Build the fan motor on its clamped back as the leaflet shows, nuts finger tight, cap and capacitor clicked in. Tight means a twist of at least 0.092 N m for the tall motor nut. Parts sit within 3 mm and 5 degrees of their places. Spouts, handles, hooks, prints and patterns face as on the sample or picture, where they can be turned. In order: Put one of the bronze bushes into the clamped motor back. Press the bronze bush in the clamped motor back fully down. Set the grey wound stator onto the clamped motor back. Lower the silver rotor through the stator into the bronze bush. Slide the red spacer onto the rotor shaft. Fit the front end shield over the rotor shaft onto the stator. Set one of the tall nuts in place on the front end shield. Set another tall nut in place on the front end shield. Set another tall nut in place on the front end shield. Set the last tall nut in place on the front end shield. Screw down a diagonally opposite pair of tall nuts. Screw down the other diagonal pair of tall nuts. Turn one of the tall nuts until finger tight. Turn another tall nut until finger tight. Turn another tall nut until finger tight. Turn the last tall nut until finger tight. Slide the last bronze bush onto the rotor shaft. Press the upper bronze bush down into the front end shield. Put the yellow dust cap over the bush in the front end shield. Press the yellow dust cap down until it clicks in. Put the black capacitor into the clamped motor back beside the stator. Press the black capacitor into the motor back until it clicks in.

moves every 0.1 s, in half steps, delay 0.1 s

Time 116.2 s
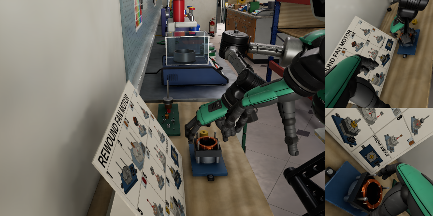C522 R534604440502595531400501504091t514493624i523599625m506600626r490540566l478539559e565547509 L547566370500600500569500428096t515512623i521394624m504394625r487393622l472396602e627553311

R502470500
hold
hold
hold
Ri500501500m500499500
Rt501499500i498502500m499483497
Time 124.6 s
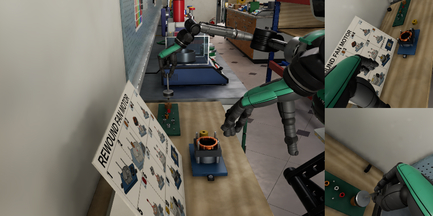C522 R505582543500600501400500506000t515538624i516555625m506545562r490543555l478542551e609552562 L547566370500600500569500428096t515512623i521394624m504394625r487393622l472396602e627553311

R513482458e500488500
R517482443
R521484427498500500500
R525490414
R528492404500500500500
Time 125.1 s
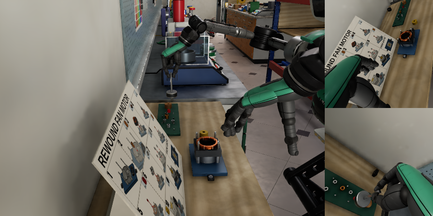C522 R509579528500600500400500506000t515538624i516555625m506545562r490543555l478542551e609550562 L547566370500600500569500428096t515512623i521394624m504394625r487393622l472396602e627553311

R528492400
R527494398
R529494397e467480482
R529494397
R530492399
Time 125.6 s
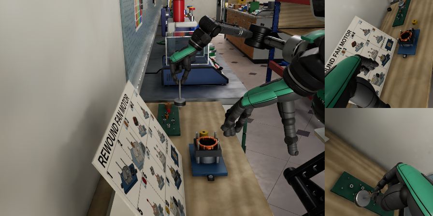C522 R517578501500600500400500506000t515538624i516555625m506545562r490543555l478542551e602548559 L547566370500600500569500428096t515512623i521394624m504394625r487393622l472396602e627553311

R530494399498500500500
R529494397
R529494397500500500500e448476456
R529492397e447472446
R529492397e446474440
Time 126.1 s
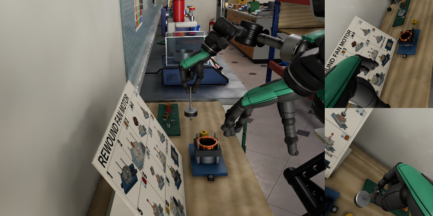C522 R525577473499600500400499506000t515538624i516555625m506545562r490543555l478542551e589543549 L547566370500600500569500428096t515512623i521394624m504394625r487393622l472396602e627553311

R528492400e450476436
R527498408e455480435
R526498416498500502500e462482436
R521506429e469490445
R517510443e476494455
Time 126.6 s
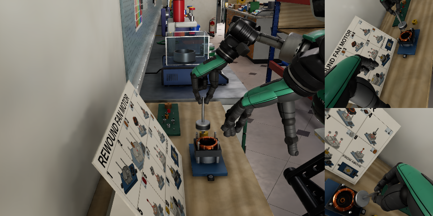C522 R532576448499600500400499506000t515538624i516555625m506545562r490543555l478542551e576537532 L547566370500600500569500428096t515512623i521394624m504394625r487393622l472396602e627553311

R511516462
R507516477500498500500
R504514487
R503512496
R502506500
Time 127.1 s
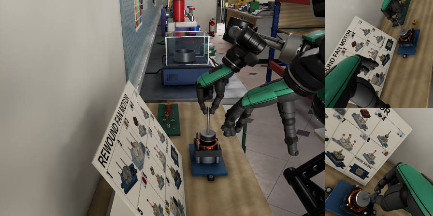C522 R534581440499600500400499505000t515538624i516555625m506545562r490543555l478542551e572537524 L547566370500600500569500428096t515512623i521394624m504394625r487393622l472396602e627553311

hold
hold
hold
R500498500
hold
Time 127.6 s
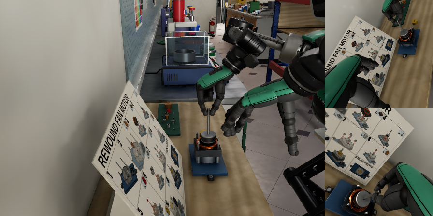C522 R534582440499600499400499505000t515538624i516555625m506545562r490543555l478542551e572537524 L547566370500600500569500428096t515512623i521394624m504394625r487393622l472396602e627553311

R500500500504500501500
R500502500
R500504500502500502500
R500508500
R500512500
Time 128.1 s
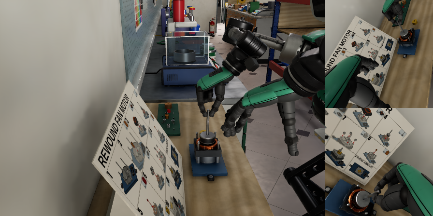C522 R533583440498600502400498505000t515538624i516555625m506545562r490543555l478542551e571537523 L547566370500600500569500428096t515512623i521394624m504394625r487393622l472396602e627553311

R500512500
R502512500
R502514500
R502514500
R500512502
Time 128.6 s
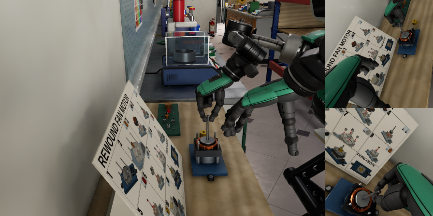C522 R534587440498600502400498505000t515538624i516555625m506545562r490543555l478542551e571539523 L547566370500600500569500428096t515512623i521394624m504394625r487393622l472396602e627553311

R500510502
R500510500
R502510500
R502508500
hold
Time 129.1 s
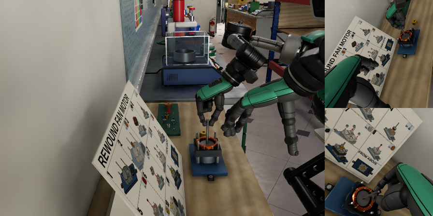C522 R534590440498600502400498505000t515538624i516555625m506545562r490543555l478542551e570541523 L547566370500600500569500428096t515512623i521394624m504394625r487393622l472396602e627553311

R500498500
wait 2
R500500500t501506498i501494498
Rt500499500i500499500
Ri500501500
Rt500499500i500502500
Rt500499500i500503500
Rt500498500i499503500
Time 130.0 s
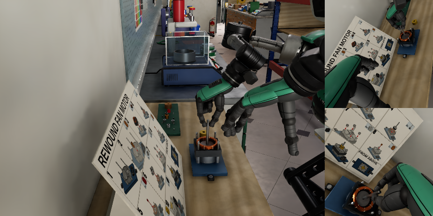C522 R534591440498600502400498505000t515536624i516557626m506545562r490543555l478542551e570541523 L547566370500600500569500428096t515512623i521394624m504394625r487393622l472396602e627553311

Rt500495500i499505500m500499504r500498504l500499503
hold
Rt500497500m500499508r500498507l501498506
Rm500500505r500500504l501499503
Rm500500503r500500503l500500503
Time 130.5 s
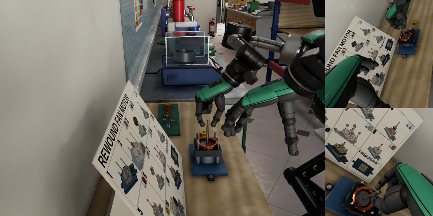C522 R534591440498600502400498505007t515531624i516562626m506544567r490541560l478540554e570541523 L547566370500600500569500428096t515512623i521394624m504394625r487393622l472396602e627553311

Rm500500502r500500502l500500502
R500486500m500500502r500500502
R500462500m500500502r500500502e506476497
R502458500m500500502r500500502l501500501
Rm500500502
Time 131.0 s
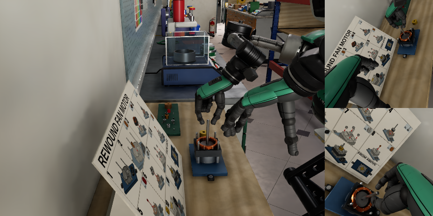C522 R533587440498600502400498505007t515531624i516563626m506544572r490541564l478540558e571539523 L547566370500600500569500428096t515512623i521394624m504394625r487393622l472396602e627553311

Rm500500502r500499501
Rr500499501l500499501
hold
R500498500t500499500i500502500m500500501
Rt500490502i500513502m499501512
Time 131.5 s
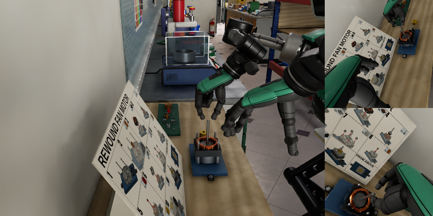C522 R533585440498600502400498505007t515531624i516563626m506543574r490540566l478539559e571538523 L547566370500600500569500428096t515512623i521394624m504394625r487393622l472396602e627553311

Rt500475502i501527502m498511532
Rt500464500i504535500m498539547
Rt500466497i506529497m498559538
Ri507518496m502548519
Rm502529503
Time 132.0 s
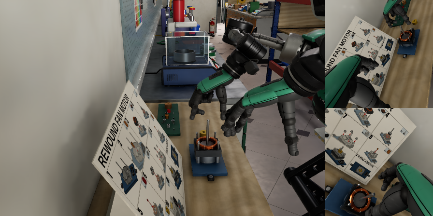C522 R533585440498600502400498505075t515497626i519598626m504576622r490540566l478539559e571538523 L547566370500600500569500428096t515512623i521394624m504394625r487393622l472396602e627553311

Rm502511500
hold
R498504512t500505501i501497500m500491500
R490510534t500511502i501492500m500488500
R485514554t500513501i500492499m500489500
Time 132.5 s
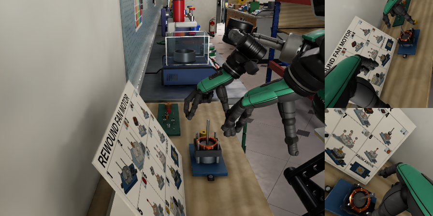C522 R533585440498600502400498505096t515488623i523601626m506606626r490540566l478539559e572538524 L547566370500600500569500428096t515512623i521394624m504394625r487393622l472396602e627553311

R480516567t500513500m500490500
R479518571t500510500i500494499m500488500
R479520569t500511500i500489500m500488500
R479520569t500512500i500487500m500488500
R481520571500502498500t500510500i500489500m500488500e539514550
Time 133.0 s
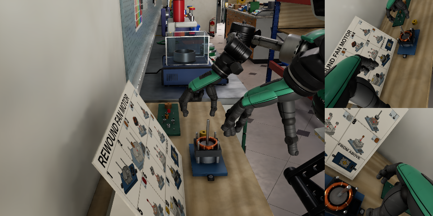C522 R529589456498600501400498505067t515506625i523590625m506586625r490540566l478539559e579543538 L547566370500600500569500428096t515512623i521394624m504394625r487393622l472396602e627553311

R479520571t500510500i500488500m500488500e540508545
R479520569t500509500i500488500m500488500
R479518569t500510500i500488500m500495500
R481520571t500510500i500494500m500494500
R481520571t500504500i500496500
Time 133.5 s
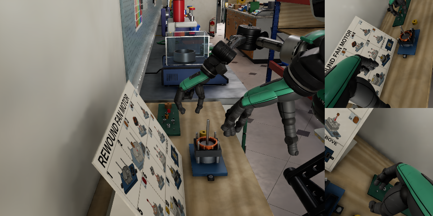C522 R523595475498600501400498506033t515521625i523570626m506568626r490540566l478539559e589547550 L547566370500600500569500428096t515512623i521394624m504394625r487393622l472396602e627553311

R479520571500500498500t500504500i500498500
R479520569t501508498i500494499m500496498r500500499l501500499
R479520569t500502500i500499500m501500500r500501500l501500500
R481520569r500501500
R481520571m500502501r500500501
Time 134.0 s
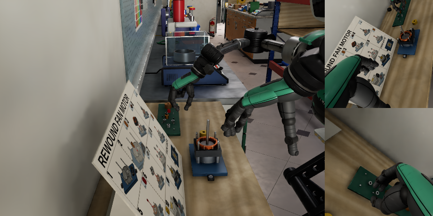C522 R517601496499600501400499506015t515532624i523562625m506562625r490540566l479539559e599552558 L547566370500600500569500428096t515512623i521394624m504394625r487393622l472396602e627553311

R479518571e528504515
R479518569e526502513
R479518569500500500500e524504511
R481520569
R481518569498500500500
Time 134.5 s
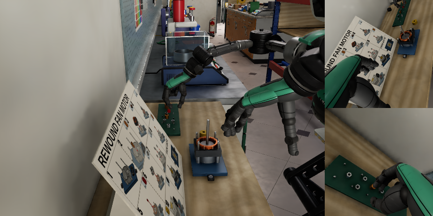C522 R511606515500600501400500506019t515530625i523563625m506564626r490540567l479539559e606554561 L547566370500600500569500428096t515512623i521394624m504394625r487393622l472396602e627553311

R480518565
R484518552500500500500
R490522535
R494518519
hold
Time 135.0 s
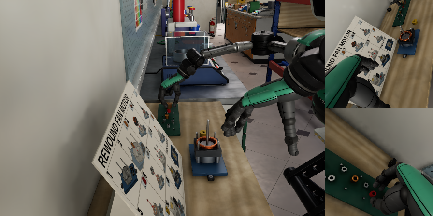C522 R507612530500600500400500505019t515530625i523564625m506564626r490540567l479539559e609556562 L547566370500600500569500428096t515512623i521394624m504394625r487393622l472396602e627553311

R500502502
hold
hold
R498508498
R498516498
R498520498
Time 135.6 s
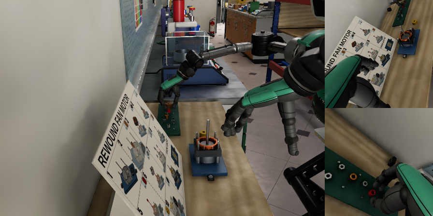C522 R506614531500600500400500506019t515530625i523564625m506564626r490540567l479539559e609556562 L547566370500600500569500428096t515512623i521394624m504394625r487393622l472396602e627553311

R500520498
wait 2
R500500500
hold
Rt500504500i500497500m500497500
Rt500507500i500495500m500494500
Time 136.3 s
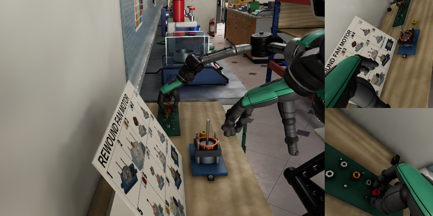C522 R506617530500600500400500506019t515530625i523563626m506564626r490540567l479539559e608557562 L547566370500600500569500428096t515512623i521394624m504394625r487393622l472396602e627553311

Ri500494500
Rt500507500i500494500m500494500
Rt500506500i500494500m500494500
R498502502t500502499i500498499m500499499
Rt501507497i499497498m500498498r500500499
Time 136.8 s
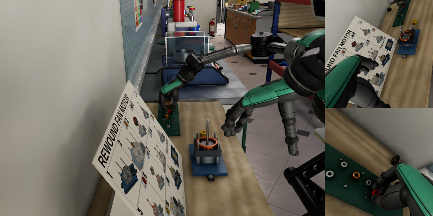C522 R506617530500600500400500506007t515535626i524557626m506557626r490540567l479539559e608557562 L547566370500600500569500428096t515512623i521394624m504394625r487393622l472396602e627553311

R500502500t501512496i499496498m500497497r500500497l500500498
Rl501500497
R500500500t501510497r500500497
Rm500495498r500500497l501501497
Rr500500497
hold
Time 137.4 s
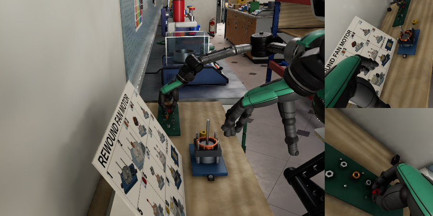C522 R506617530500600500400500506006t515537625i524557626m506558625r490540563l479539556e608557562 L547566370500600500569500428096t515512623i521394624m504394625r487393622l472396602e627553311

Rr500500497l500500498
hold
hold
R500498500r500501497l500501498
R500488500
R500478500
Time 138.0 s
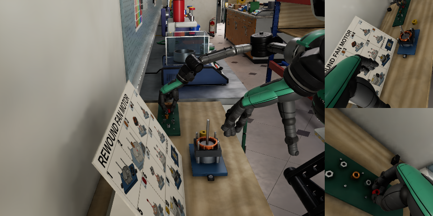C522 R506617530500600500400500506006t515537624i524557626m507558625r490540559l479540553e608557562 L547566370500600500569500428096t515512623i521394624m504394625r487393622l472396602e627553311

R500474500
R500476500r499501499l500501499
R502486500
hold
Ri499495498r500502499
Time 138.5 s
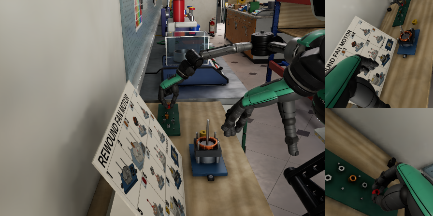C522 R506612530500600500400500505006t515537624i524557626m507558625r490541556l478541551e609556562 L547566370500600500569500428096t515512623i521394624m504394625r487393622l472396602e627553311

hold
R501496494
R510486466
R520476433e492488497
R527468410
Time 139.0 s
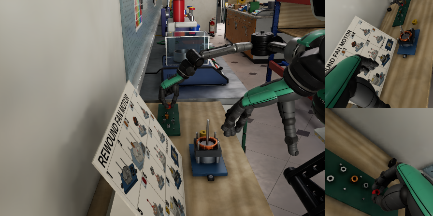C522 R507612529500600500400500506006t515537624i524557625m507558625r490543556l478542551e608556562 L547566370500600500569500428096t515512623i521394624m504394625r487393622l472396602e627553311

R532466401498500502500
R532464399
R532466401
R532466399e461478479
R532466399498500500500
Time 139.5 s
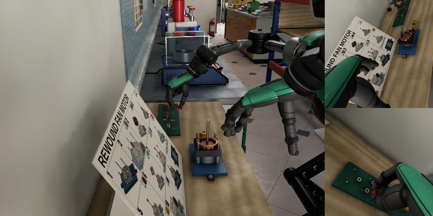C522 R515602502498600499400498506006t515537624i524557625m507558625r490543556l478542551e603553559 L547566370500600500569500428096t515512623i521394624m504394625r487393622l472396602e626554311

R532464399
R532466399498500500500
R532464399
R532466399500500502500e445470450
R532466399e444468441
